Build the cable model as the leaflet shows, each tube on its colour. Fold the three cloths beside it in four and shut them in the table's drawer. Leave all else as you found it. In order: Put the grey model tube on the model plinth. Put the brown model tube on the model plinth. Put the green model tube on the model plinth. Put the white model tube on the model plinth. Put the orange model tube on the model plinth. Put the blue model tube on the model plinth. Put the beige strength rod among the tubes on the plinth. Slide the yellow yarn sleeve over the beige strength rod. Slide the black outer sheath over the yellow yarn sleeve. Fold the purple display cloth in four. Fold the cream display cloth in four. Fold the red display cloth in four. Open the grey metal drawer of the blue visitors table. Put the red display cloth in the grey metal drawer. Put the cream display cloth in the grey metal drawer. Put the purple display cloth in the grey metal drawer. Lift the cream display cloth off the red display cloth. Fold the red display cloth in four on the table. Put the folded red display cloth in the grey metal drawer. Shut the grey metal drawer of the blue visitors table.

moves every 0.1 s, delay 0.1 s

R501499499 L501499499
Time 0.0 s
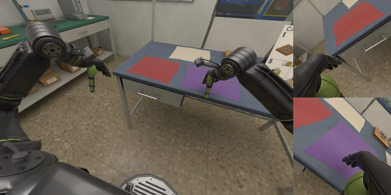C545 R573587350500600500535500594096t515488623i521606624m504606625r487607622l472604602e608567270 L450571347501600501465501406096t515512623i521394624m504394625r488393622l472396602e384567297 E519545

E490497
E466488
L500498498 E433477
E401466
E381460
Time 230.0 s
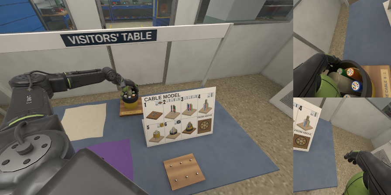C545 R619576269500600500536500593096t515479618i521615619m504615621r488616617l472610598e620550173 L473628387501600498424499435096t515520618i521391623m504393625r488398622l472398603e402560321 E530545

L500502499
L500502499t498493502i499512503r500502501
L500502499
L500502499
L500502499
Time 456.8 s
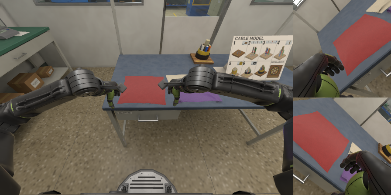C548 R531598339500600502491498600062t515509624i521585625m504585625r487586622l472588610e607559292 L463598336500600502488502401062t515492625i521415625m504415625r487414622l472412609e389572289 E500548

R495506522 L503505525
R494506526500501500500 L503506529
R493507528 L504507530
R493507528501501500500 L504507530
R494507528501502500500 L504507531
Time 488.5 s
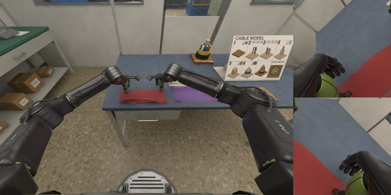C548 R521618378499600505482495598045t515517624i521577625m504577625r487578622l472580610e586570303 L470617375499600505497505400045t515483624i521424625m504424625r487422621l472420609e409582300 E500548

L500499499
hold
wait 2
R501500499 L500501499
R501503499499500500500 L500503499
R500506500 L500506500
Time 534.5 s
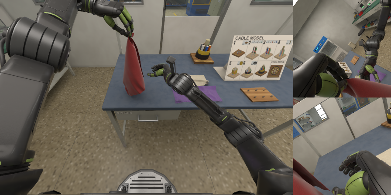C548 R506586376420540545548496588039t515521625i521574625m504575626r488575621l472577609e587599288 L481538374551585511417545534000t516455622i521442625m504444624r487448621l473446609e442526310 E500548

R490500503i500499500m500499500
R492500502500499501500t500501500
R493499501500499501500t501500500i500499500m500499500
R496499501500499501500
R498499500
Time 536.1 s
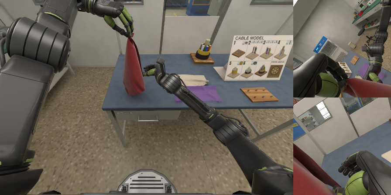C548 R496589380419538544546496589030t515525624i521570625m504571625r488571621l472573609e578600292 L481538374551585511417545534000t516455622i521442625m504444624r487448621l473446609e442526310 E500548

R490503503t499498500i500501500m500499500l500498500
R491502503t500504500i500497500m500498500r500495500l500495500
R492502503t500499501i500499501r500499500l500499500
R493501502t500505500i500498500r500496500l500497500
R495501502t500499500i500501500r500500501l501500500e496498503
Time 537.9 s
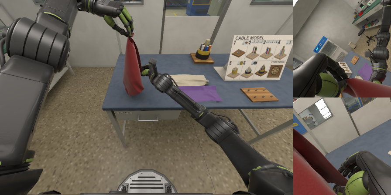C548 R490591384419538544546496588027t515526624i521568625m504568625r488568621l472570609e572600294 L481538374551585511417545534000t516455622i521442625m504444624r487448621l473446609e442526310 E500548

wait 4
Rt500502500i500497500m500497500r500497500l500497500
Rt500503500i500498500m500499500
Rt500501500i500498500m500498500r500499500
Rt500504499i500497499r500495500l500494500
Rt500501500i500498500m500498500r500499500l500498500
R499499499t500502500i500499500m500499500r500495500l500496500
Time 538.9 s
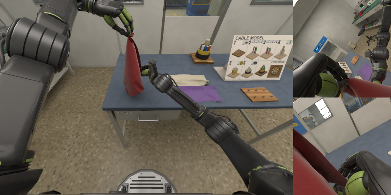C548 R490591384419538544546496588021t515529624i521564625m504565625r488564621l472565609e572600294 L481538374551585511417545534000t516455622i521442625m504444625r487448621l473446609e442526310 E500548

Rt501508498i500496499m500498499
Rt500499500i500500501m500499500
Rt500507498i500496499m500497499r500497500l500498500
Rt499497501i500501500m500501500r500498500
Rt500507499i500496499m500498500
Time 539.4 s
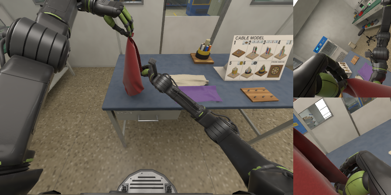C548 R489591384419538544546496588013t516534623i521561625m504563625r488560621l472562609e572600294 L481538374551585511417545534000t516455622i521442625m504444625r487448621l473446609e442526310 E500548

Rt500497501i500501500m500501500
Rt501505499i500497500m500498500r500499500l501499500
Rt500498501i500501500m500501500
Rt500505499i500498500m500499500
Rt499496501i500502500m500501500l500499500
R500499499t500505499i500497500m500498500r500499500
Rt500497501i500502500m500501500
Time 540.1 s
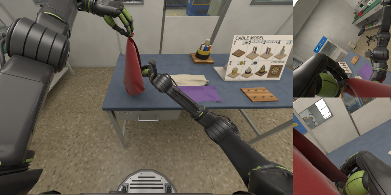C548 R489591384419538544546496588011t515536623i521560625m504563625r488558621l473560609e572600294 L481538374551585511417545534000t516455622i521442625m504444625r487448621l473446609e442526310 E500548

Rt501506498i500497499m500499499
Rt499497502i500500501m500499501r500503500l500502500
Rt500502500i500499500m500499500r499500500l500499500
Rt501509497i500496498m500498499l500499500
Rt500499500i500500501m500499500r500498500l500498500
Rt500504499i500498500m500499500r500497500l500498500
R500499499t499495502i500500501m500497501r501500500l500501500
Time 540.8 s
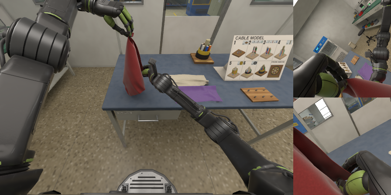C548 R489591384419538544546496588005t516540623i521558625m504560625r487557621l472559609e572600294 L481538374551585511417545534000t516455622i521442625m504444624r487448621l473446609e442526310 E500548

Rt500498501m500500501r500498500l500498500
Rt500506498i500496499m500498500r500498500
Rt500499500i500501500m499500500l500497500
Rt500506498i500498499m500498499r500498500
R500499499t500499502i500498501m500495500r500495500l500495500
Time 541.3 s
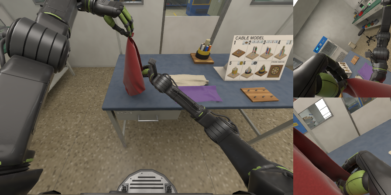C548 R489591384419538544546496588002t515541623i521556624m504558625r487554621l472556609e572601294 L481538374551585511417545534000t516455622i521442625m504444625r487448621l473446609e442526310 E500548

R499499499i500498501
Rt500500502i500497501r500495500l500495500
Rt500504501i500495500m500495500r500496500l501496500
Rt500505500i500494499m500495500
Rt500506499i500493498m500495500
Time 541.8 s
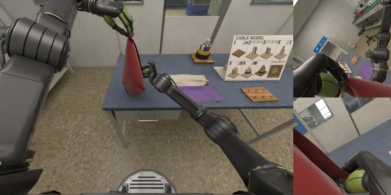C548 R489591384419538544546496588000t515540626i521553626m504552626r487547622l473550609e572601294 L481538374551585511417545534000t516455622i521442625m504444625r487448621l473446609e442526310 E500548

Rt500507498
Rt501513495i499492497m500497498
Rt502522492i498488496m501495497
Rt503527488i498485494m501494496
hold
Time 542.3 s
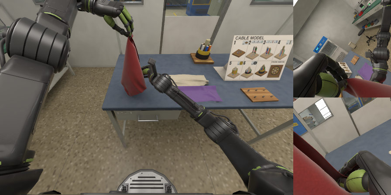C548 R489591384419538544546496588000t515542625i522551626m504551626r487547622l473549609e572601294 L481538374551585511417545534000t516455622i521442625m504444624r487448621l473446609e442526310 E500548

Rt503526489
hold
Rm500493497
hold
hold
Rt502525490
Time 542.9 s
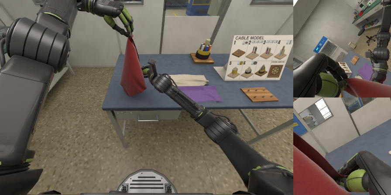C548 R489591384419538544546496588000t515543625i524551626m503551626r487547622l473549609e572601294 L481538374551585511417545534000t516455622i521442625m504444624r487448621l473446609e442526310 E500548

hold
hold
hold
Rm501493496
hold
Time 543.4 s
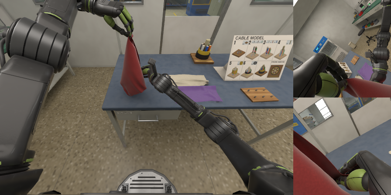C548 R489591384419538544546496588000t515544625i524552626m503551626r487547622l473549609e572601294 L481538374551585511417545534000t516455622i521442625m504444625r487448621l473446609e442526310 E500548

hold
hold
hold
hold
hold
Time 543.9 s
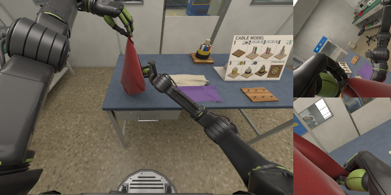C548 R489591384419538544546496588000t515545625i524552626m503550626r487547622l473549609e572601294 L481538374551585511417545534000t516455622i521442625m504444625r487448621l473446609e442526310 E500548

hold
hold
hold
hold
hold
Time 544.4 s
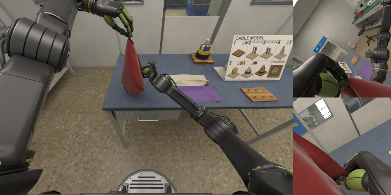C548 R489591384419538544546496588000t515545625i524552626m503550626r487547622l473549609e572601294 L481538374551585511417545534000t516455622i521442625m504444625r487448621l473446609e442526310 E500548

hold
hold
hold
hold
hold
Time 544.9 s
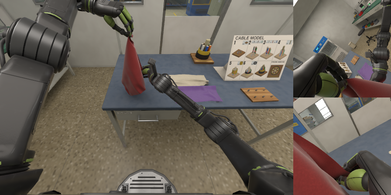C548 R489591384419538544546496588000t515545625i524552626m503550626r487547622l473549609e572601294 L481538374551585511417545534000t516455622i521442625m504444625r487448621l473446609e442526310 E500548

hold
hold
hold
hold
hold
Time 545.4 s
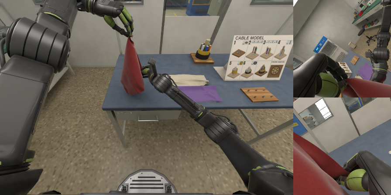C548 R489591384419538544546496588000t515545625i524552626m503550626r487547622l473549609e572601294 L481538374551585511417545534000t516455622i521442625m504444625r487448621l473446609e442526310 E500548

hold
hold
hold
hold
hold
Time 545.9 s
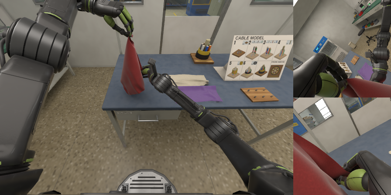C548 R489591384419538544546496588000t515545625i524552626m503550626r487547622l473549609e572601294 L481538374551585511417545534000t516455622i521442625m504444625r487448621l473446609e442526310 E500548

hold
hold
hold
hold
hold
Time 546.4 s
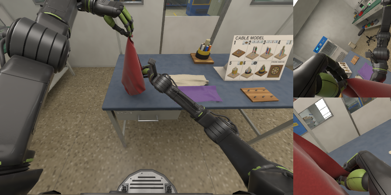C548 R489591384419538544546496588000t515545625i524552626m503550626r487547622l473549609e572601294 L481538374551585511417545534000t516455622i521442625m504444625r487448621l473446609e442526310 E500548

hold
hold
hold
hold
hold
hold
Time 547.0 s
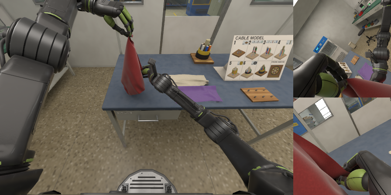C548 R489591384419538544546496588000t515545625i524552626m503550626r487547622l473549609e572601294 L481538374551585511417545534000t516455622i521442625m504444625r487448621l473446609e442526310 E500548

hold
hold
hold
R503498500500500499500 L500500498e483520505
R505498500500499498500 L500501497500499500500e469536508
R507497500500498496500 L498502496500498500500e472532504
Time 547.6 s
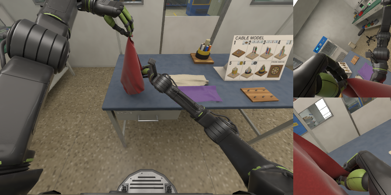C548 R490591384419539544546496589000t515545625i524552626m503550626r487547622l473549609e572600294 L481538374550586511417544534000t516455622i521442625m504444625r487448621l473446609e435534312 E500548

R509496500500498494500 L498501497500497499500
R513496500500498493500 L499501497500496499500
R515496500499497492500 L499502498500496500500
R515496500499497491500 L498502499500496500500
R515495501500497491500 L498502499500495500500
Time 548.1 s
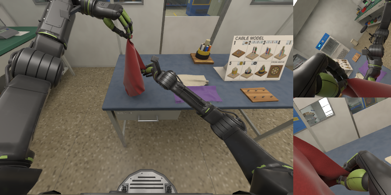C548 R496590384423549540541491591000t515545625i524552626m503550625r487547622l473549609e579594296 L480540374550586514415545528000t516455622i521442625m504444625r487448621l473446609e427543312 E500548

R515495501500497491500 L497502499500495500500
R514494500499496491500 L497503499500496499500
R514493500499496491500 L497502499501496499500
R514493500499497491500 L498502499501495500500
R512492499499497491500e510481505 L498502498500495500500
